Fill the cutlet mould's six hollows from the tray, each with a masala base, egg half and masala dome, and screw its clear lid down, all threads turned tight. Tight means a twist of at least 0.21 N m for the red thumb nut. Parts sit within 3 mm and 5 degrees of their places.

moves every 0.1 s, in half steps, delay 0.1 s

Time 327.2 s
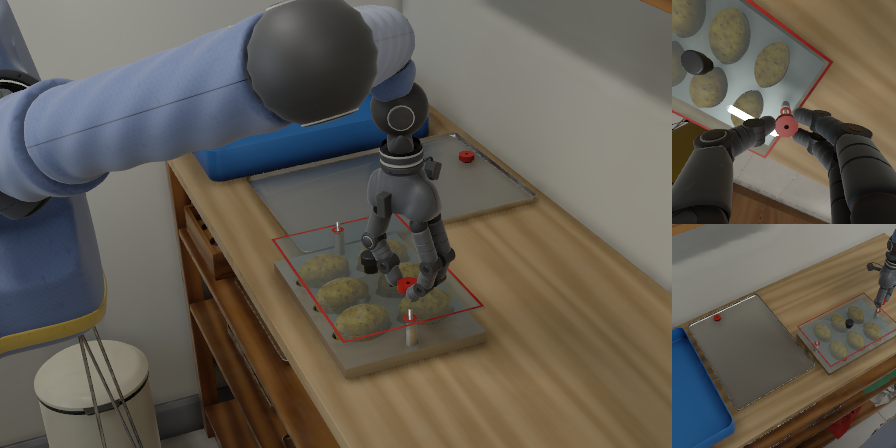C528 R513710591500600501576500435021t500478676i515521678m485523678e489589491

R497504499t500512496i500492497m500489497
R498504501
R498504501
hold
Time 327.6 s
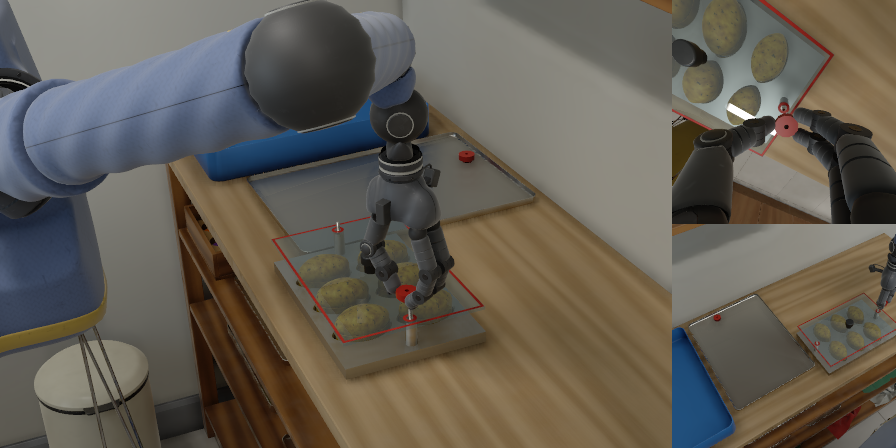C528 R513711590500600500576500435022t500478676i515522678m485523678e489589491

hold
hold
hold
R499500509
R501504514
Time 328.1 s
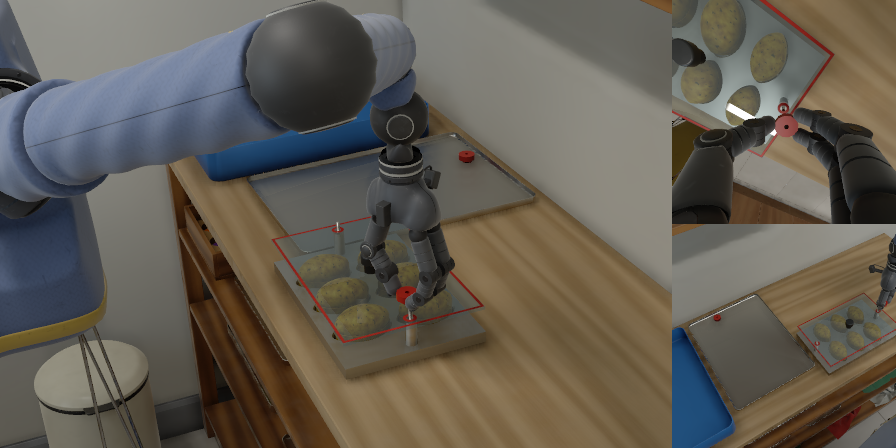C528 R513712590500600500576500435022t500478676i515522678m485523678e490589492

R502506516
R500508515
R499510509
R500510504
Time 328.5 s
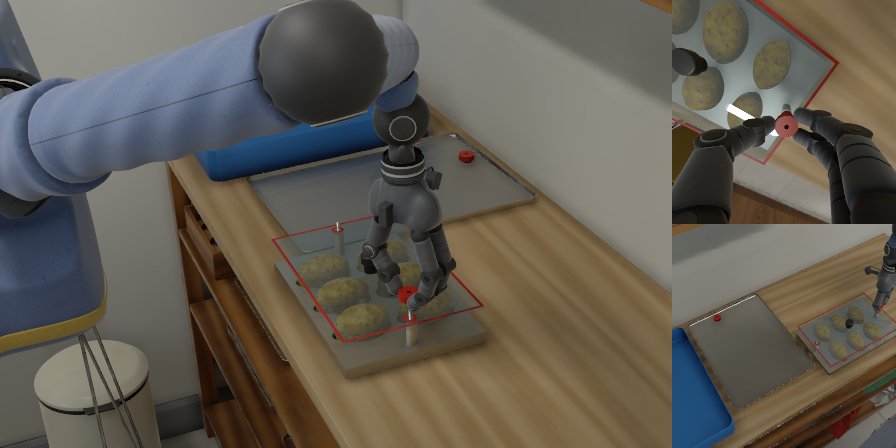C528 R514714593500600500576500435022t500478676i515522678m485523678e492590495

R498510501
R496510501
R496510501
R498510501e505526491
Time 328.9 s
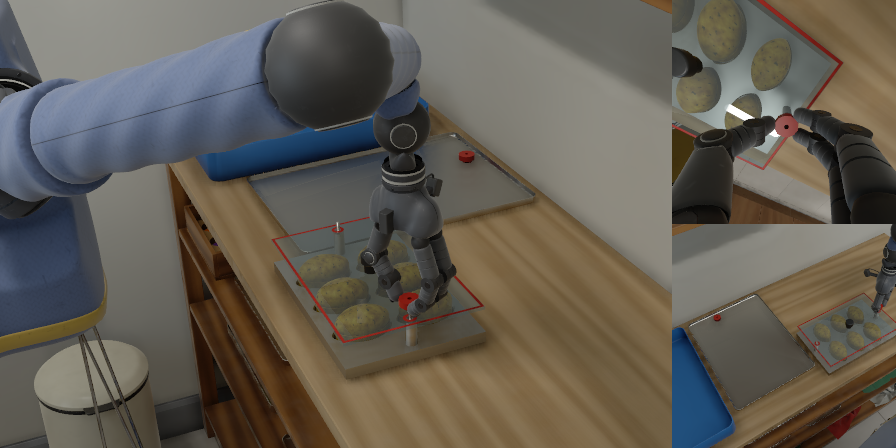C528 R514717593500600500576500435022t500478676i515522677m485523678e493591495

R498512501i500491497m500488496e506534487
R496512501t500514495i500489497m500486496e506534489
R497506503t500516494i500488496m500485495
Rt500517494i500487496m500484495
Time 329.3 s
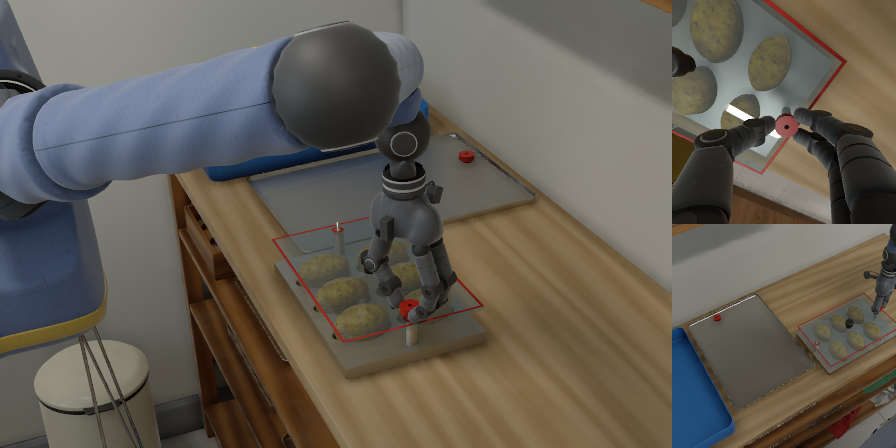C528 R514719593500600500576500435022t500478676i515521677m485523678e494596494

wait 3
R499500503
hold
R499502503
hold
hold
R499500503502516499500
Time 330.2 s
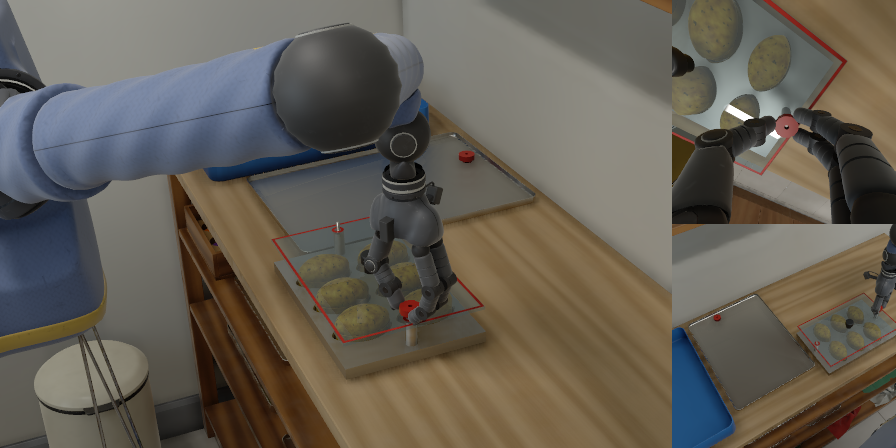C528 R514719593500600500576500435021t500478676i515521677m485523678e495596494

R501500502502536499500
R501500502500562500500
R501500504500584500500e501508497
R503500503502592499500
